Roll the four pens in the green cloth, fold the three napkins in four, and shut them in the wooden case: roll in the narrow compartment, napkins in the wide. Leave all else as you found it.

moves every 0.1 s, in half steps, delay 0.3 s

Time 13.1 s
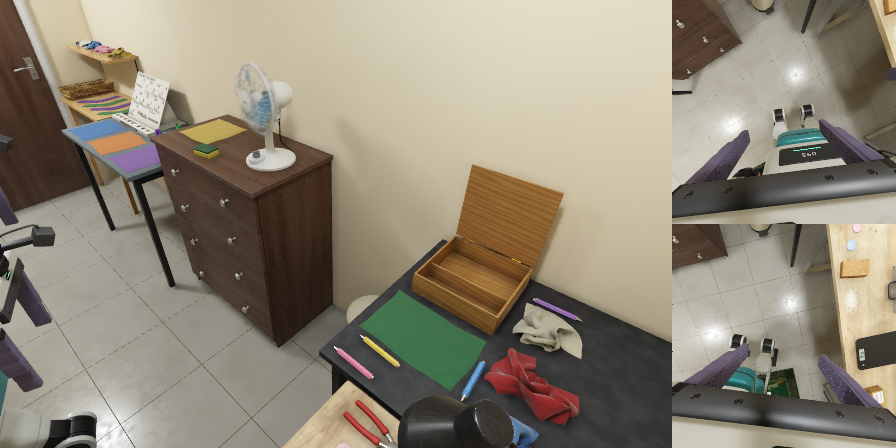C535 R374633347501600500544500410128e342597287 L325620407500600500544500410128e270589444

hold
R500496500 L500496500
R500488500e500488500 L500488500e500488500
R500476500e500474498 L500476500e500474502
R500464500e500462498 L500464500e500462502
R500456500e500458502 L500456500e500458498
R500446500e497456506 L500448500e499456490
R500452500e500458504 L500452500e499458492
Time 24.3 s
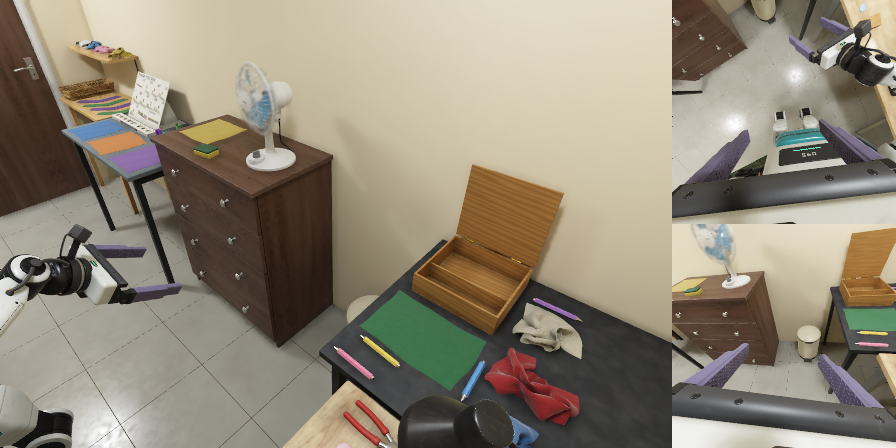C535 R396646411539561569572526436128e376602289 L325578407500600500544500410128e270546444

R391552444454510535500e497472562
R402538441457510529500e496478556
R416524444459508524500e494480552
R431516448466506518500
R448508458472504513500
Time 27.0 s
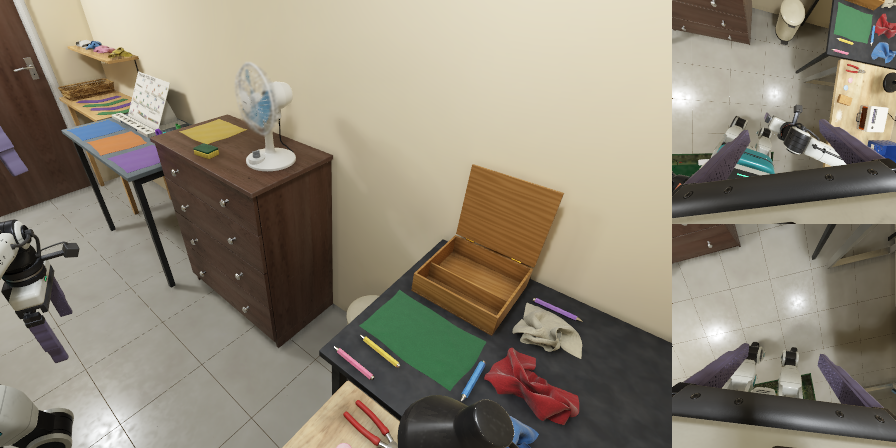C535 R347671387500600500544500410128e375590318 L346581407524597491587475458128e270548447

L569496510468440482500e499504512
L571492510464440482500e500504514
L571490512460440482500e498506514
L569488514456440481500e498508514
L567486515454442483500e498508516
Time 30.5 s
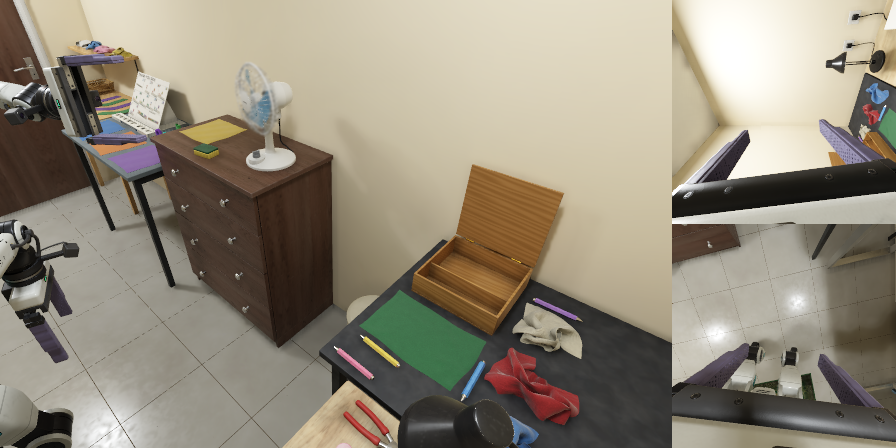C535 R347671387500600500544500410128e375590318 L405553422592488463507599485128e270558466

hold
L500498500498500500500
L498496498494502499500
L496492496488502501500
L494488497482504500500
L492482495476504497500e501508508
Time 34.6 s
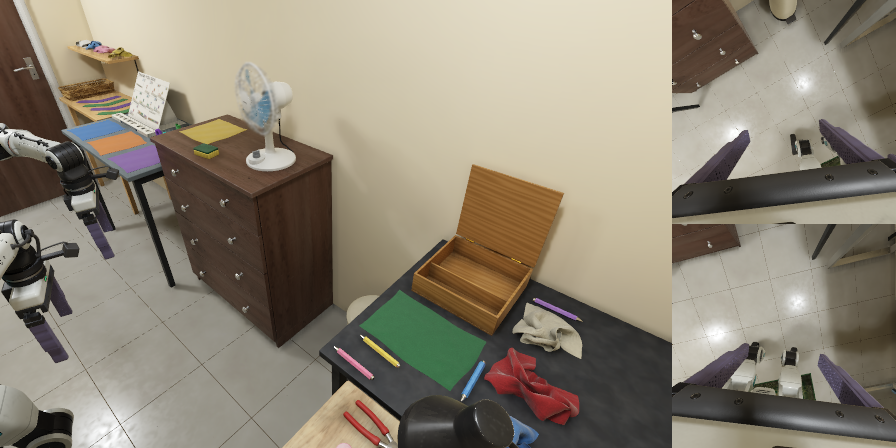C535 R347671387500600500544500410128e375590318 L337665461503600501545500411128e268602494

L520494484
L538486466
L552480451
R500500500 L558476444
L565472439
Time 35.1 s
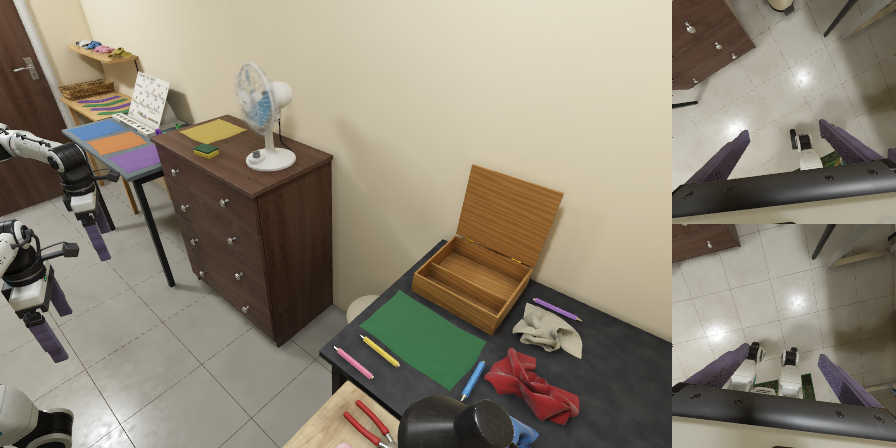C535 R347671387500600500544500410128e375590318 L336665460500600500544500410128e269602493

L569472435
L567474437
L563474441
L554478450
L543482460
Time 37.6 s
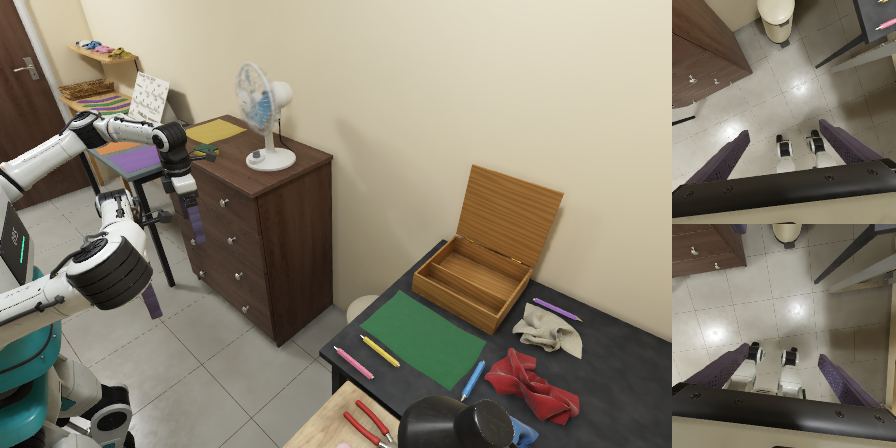C535 R388671417500600500552500414128e422590352 L403653465500600500552500414128e336594499

B569501516
B567501516
B564501516
L500500500 B559501515
B554501513
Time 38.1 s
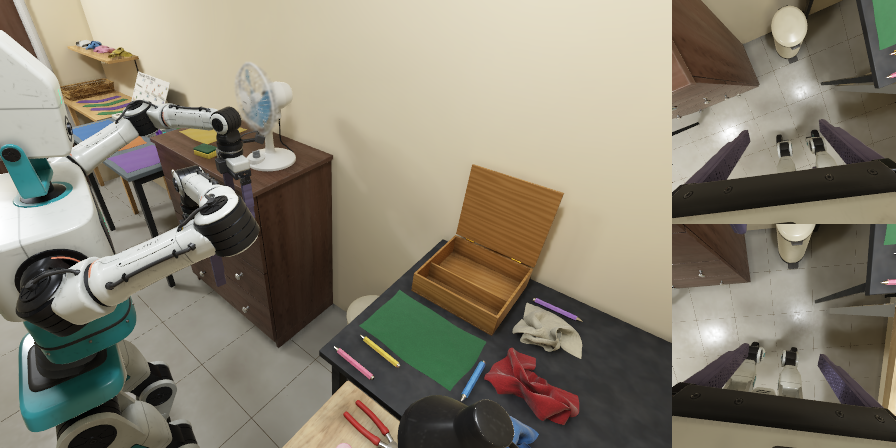C535 R417671444500600500557500418128e456590380 L430654492500600500557500418128e361595521

B549501512
B544500511
B537500509
B529500507
B521500505
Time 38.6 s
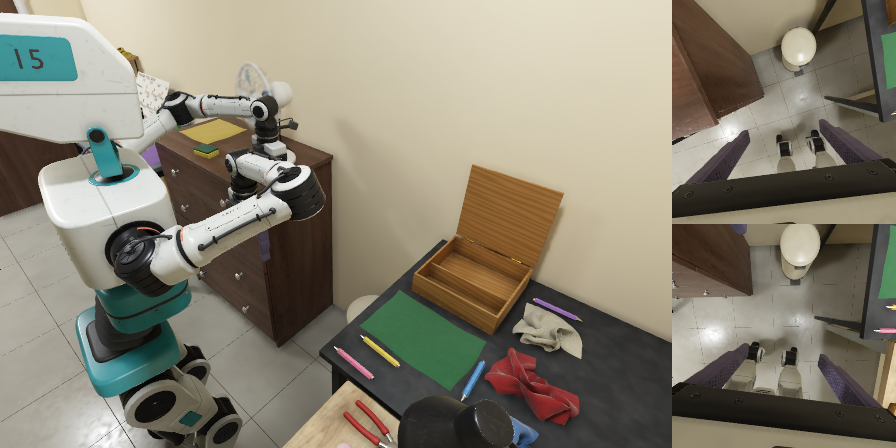C535 R441671467500600500562500421128e483590405 L450654515500600500562500421128e380595541

B514500504
B507500501
B509500493
B522500480
L504502500 B537499467
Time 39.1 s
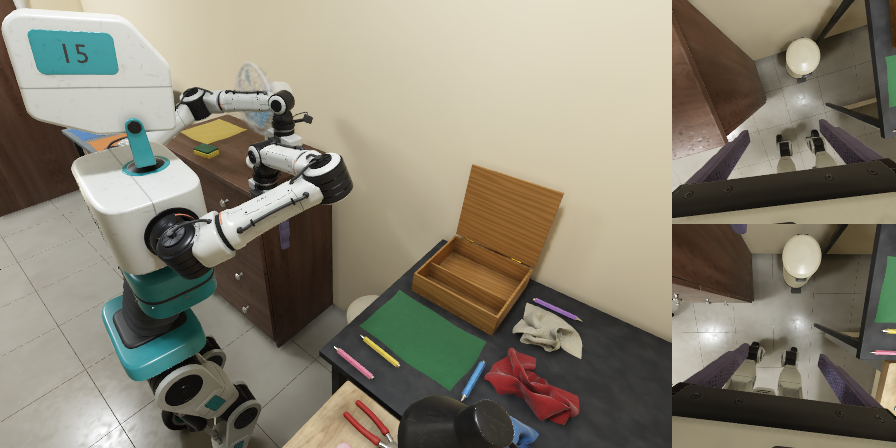C535 R451671478499600500564500423128e495590418 L460654527500600500564500423128e388595550

R508504503 L510506503500500502500 B547498460
B547498461
B538499468
B522500480
L494496499
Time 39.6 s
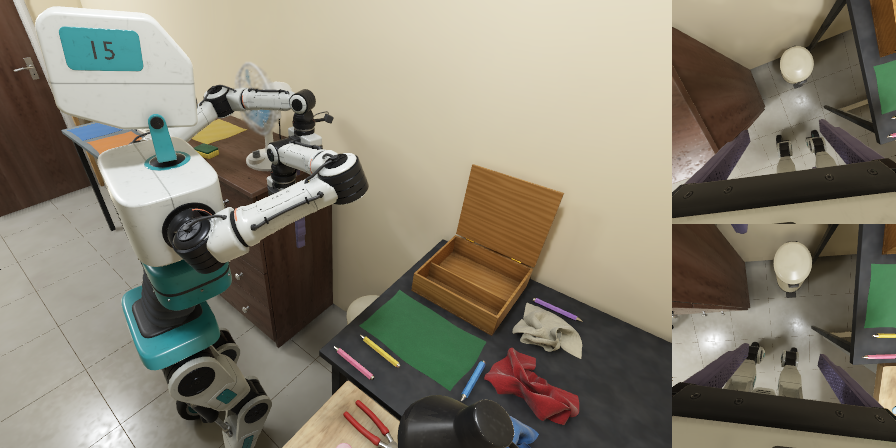C535 R466671480500600500557500418128e504590416 L479654528500600500557500418128e410595557

hold
R496498500
hold
L502502502
hold
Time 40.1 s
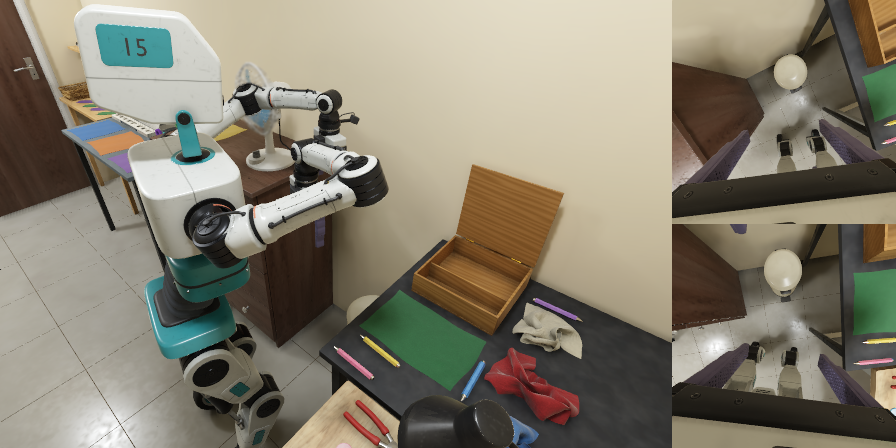C535 R477671480500600500551501414128e511590414 L493653528500600500551500414128e427594562

hold
hold
hold
B507500494
B519500482
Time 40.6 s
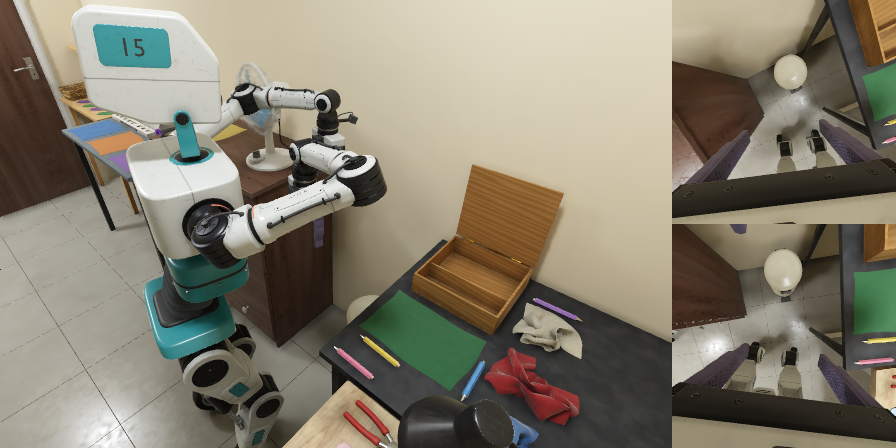C535 R477671480500600500551500414128e511590415 L493653528500600500551500414128e426594562

B534499468
L508504501 B546498457
R504502498 B555497450
B559497446
L500500498 B558497446
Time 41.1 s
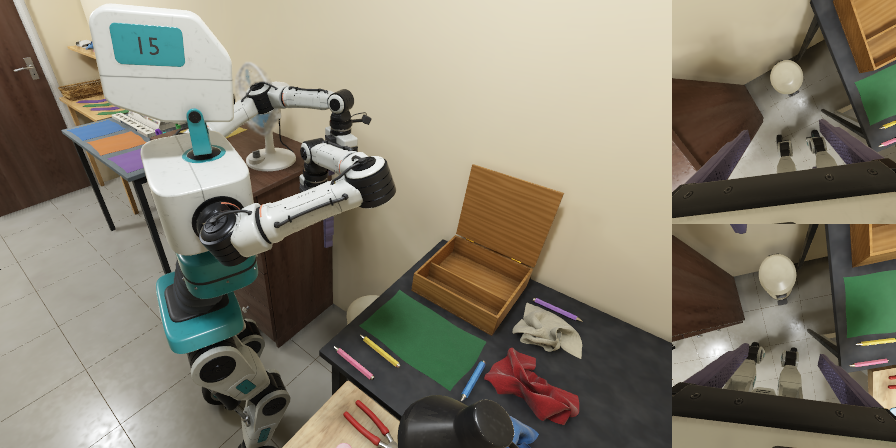C535 R488671480500600500545500411128e516590413 L507653526500600500545500411128e439594564

B553498450
B545498457
B534499468
B519499482
L496498502 B506500491
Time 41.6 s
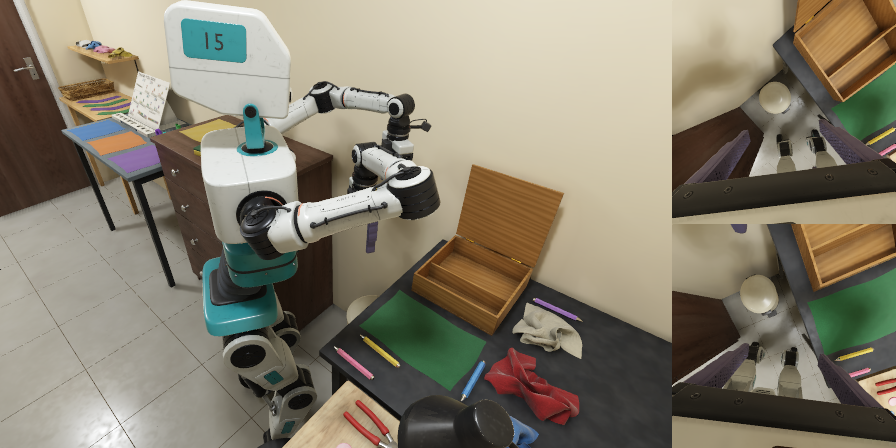C535 R521671475500600500527501404128e535590403 L548654516500600500527500404128e488594566

R496498502 B501500484
B502500467
B505500452
R502502496 L504502496 B506500446
B506500449
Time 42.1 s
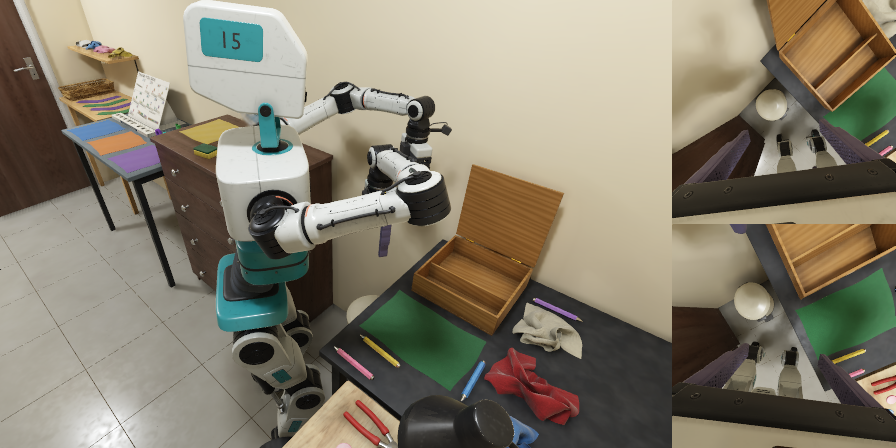C535 R528671470500600500519500402128e539590397 L558653509500600500519500402128e506594564

B505500462
B503500481
L500500504
R500498504 B500500500
B500500498
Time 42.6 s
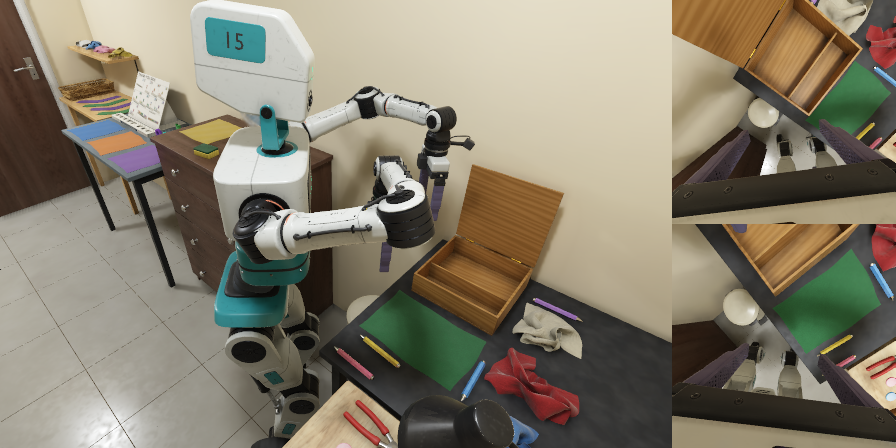C535 R530671455500600501502501400128e528590382 L567653488500600500502500400128e526594551

B500500495
B501500494
B501500492
B501500491
B501500489
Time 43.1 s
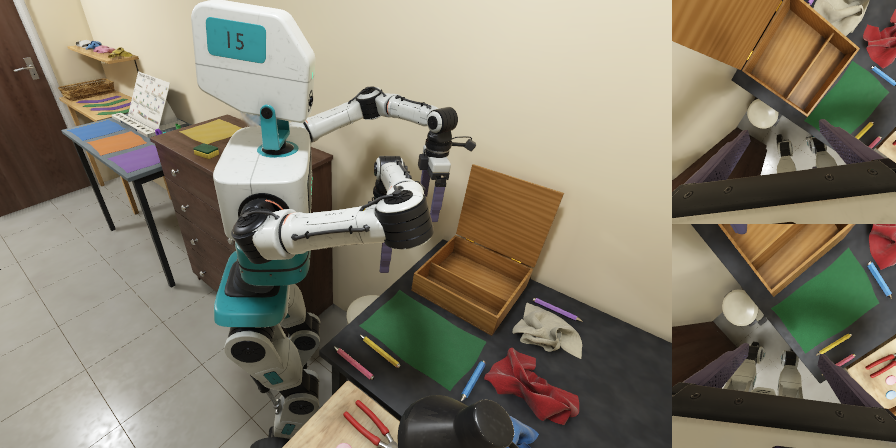C535 R530671455500600500501500400128e527590381 L568653487500600500501500400128e527594550

B501500488
B502500487
B502500486
B502500485
B501500485
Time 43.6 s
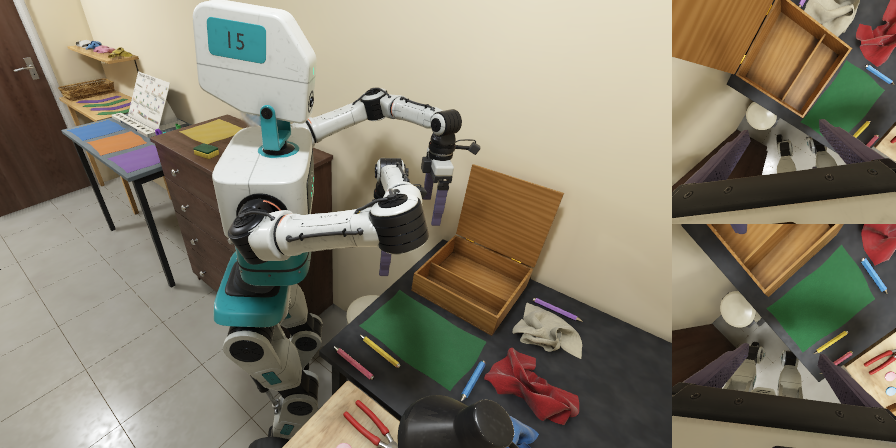C535 R531671451500600500497500400128e524590378 L569653483500600500497500400128e531594547

B501500484
B502500483
B502500483
B502500483
B502500483
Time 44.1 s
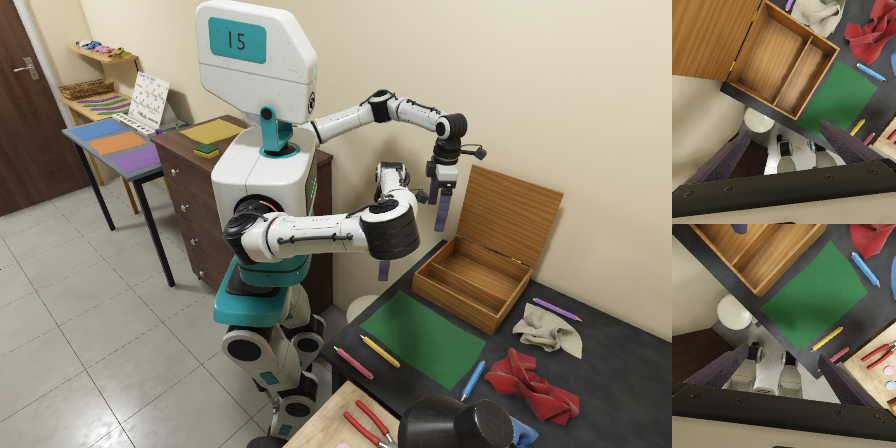C535 R530671446500600500492500400128e520590373 L571653475500600500492500400128e536594542

B502500482
B502500482
B502500483
B502500484
B502500484
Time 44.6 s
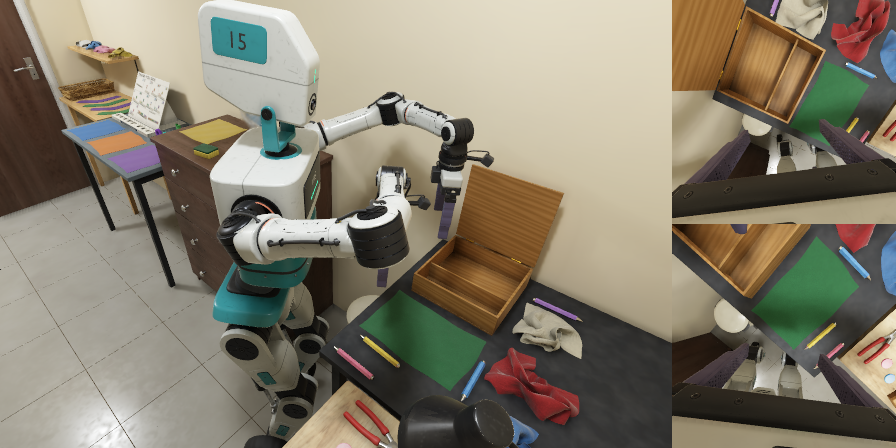C535 R530671441500600500485500401128e515590369 L572653467500600500485500401128e542594536

B502500484
B501500485
B501500486
B501500487
B502500488
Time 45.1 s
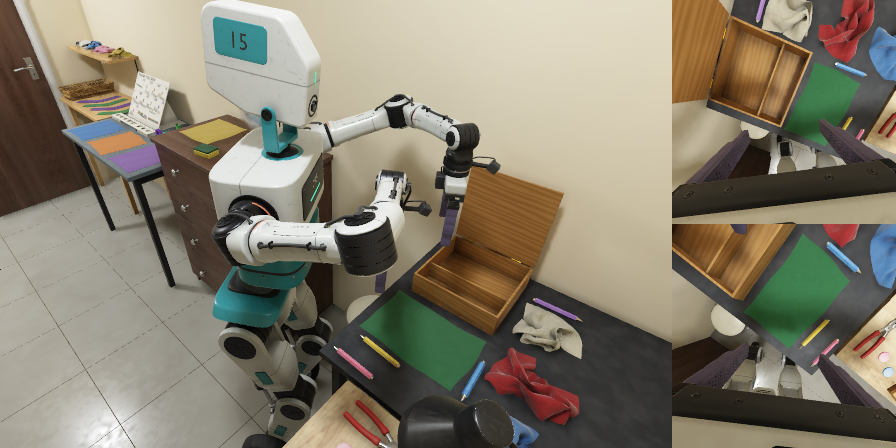C535 R529671435500600501479501402128e510590364 L573653459500600500479500402128e547594530

B501500490
B501500491
B501500492
B501500493
B501500495
